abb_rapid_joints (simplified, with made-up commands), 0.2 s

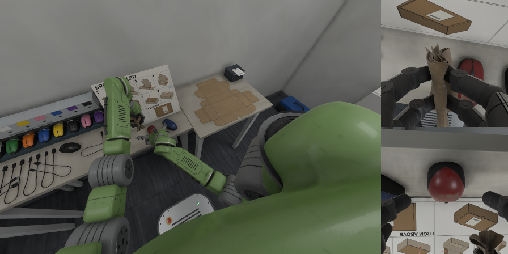R joints -29 -43 71 72 -6 -64 -43, 539 -34 845, 77 7 -63, -9 100 0, 76, tips 18 -43 146, 18 49 147, -18 95 135, -18 -71 147. L joints -19 22 55 33 129 132 -112, 614 29 900, 11 1 -99, 13 -99 0, 1, tips 19 1 147, 18 -16 146, -18 -12 147, -18 6 147. Torso joints 654. Base. Camera 96 -34 1488, 49 -26 -83, -46 -89 0
T_ROB_R: MoveAbsJ [-29.3,-43.4,71.2,72.4,-6.0,-63.7,-43.0], v10, fine, tool0;
T_ROB_R: g_MoveTo 76.5;
T_ROB_R: Set_thumb [18.0,-43.3,146.0];
T_ROB_R: Set_index [18.4,49.2,146.9];
T_ROB_R: Set_middle [-18.4,94.6,135.0];
T_ROB_R: Set_ring [-18.4,-70.6,146.8];
T_ROB_L: MoveAbsJ [-18.7,21.7,55.1,33.1,129.3,131.5,-112.4], v10, fine, tool0;
T_ROB_L: g_MoveTo 1.3;
T_ROB_L: Set_thumb [19.5,1.3,146.8];
T_ROB_L: Set_index [18.4,-16.0,146.4];
T_ROB_L: Set_middle [-18.4,-11.7,146.7];
T_ROB_L: Set_ring [-18.4,6.0,146.8];
Set_torso [653.5];
Set_base [0.0,0.0,0.0];

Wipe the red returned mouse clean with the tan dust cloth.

T_ROB_R: MoveAbsJ [-29.5,-40.3,66.1,70.8,-12.8,-55.3,-41.3], v150, fine, tool0;
T_ROB_R: g_MoveTo 76.7;
T_ROB_R: Set_thumb [18.0,-43.4,146.0];
T_ROB_R: Set_index [18.4,49.4,147.5];
T_ROB_R: Set_middle [-18.4,94.4,135.2];
T_ROB_R: Set_ring [-18.4,-70.5,146.9];
T_ROB_L: MoveAbsJ [-21.0,21.6,52.3,34.5,130.8,129.1,-108.6], v150, fine, tool0;
T_ROB_L: g_MoveTo 0.0;
T_ROB_L: Set_thumb [18.4,-21.5,132.9];
T_ROB_L: Set_index [18.4,17.0,129.4];
T_ROB_L: Set_middle [-18.4,21.3,127.7];
T_ROB_L: Set_ring [-18.4,-27.0,125.9];
Set_base [0.2,0.2,0.0];
